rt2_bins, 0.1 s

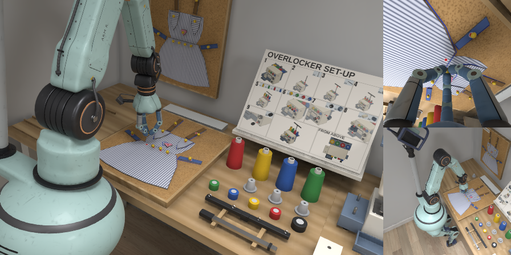R 317 28 59, 5 -3 -100, 100 -3 5, 5, tips 0 -10 146, 9 5 146, -10 5 146. Base. Camera -525 -574 668, 78 40 -49, 50 -86 9

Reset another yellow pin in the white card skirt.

0 127 128 128 128 128 128 255 128 128 128 128 128 128 128 128 128 128 128 128
